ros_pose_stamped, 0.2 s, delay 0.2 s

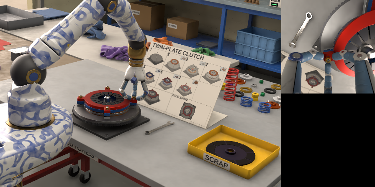R 568 -9 102, -1 0 -100, -14 99 0, 25, tips 0 -21 132, 17 10 132, -17 10 133. Base. Camera -734 -1134 822, 71 60 -37, 66 -75 6
pose: {position: {x: 0.5681, y: -0.0087, z: 0.1022}, orientation: {x: 0.071, y: -0.997, z: -0.002, w: 0.004}}
gripper: {position: 0.0245}
thumb: {thumb_x: 0.0000, thumb_y: -0.0207, thumb_z: 0.1322}
index: {index_x: 0.0174, index_y: 0.0100, index_z: 0.1323}
middle: {middle_x: -0.0175, middle_y: 0.0098, middle_z: 0.1329}
base: {forward: 0.0000, left: 0.0000, turn_left: 0.000}

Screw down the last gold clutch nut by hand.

pose: {position: {x: 0.5685, y: -0.0083, z: 0.1024}, orientation: {x: 0.536, y: -0.844, z: -0.002, w: 0.000}}
gripper: {position: 0.0148}
thumb: {thumb_x: 0.0000, thumb_y: -0.0153, thumb_z: 0.1322}
index: {index_x: 0.0134, index_y: 0.0080, index_z: 0.1323}
middle: {middle_x: -0.0123, middle_y: 0.0073, middle_z: 0.1323}
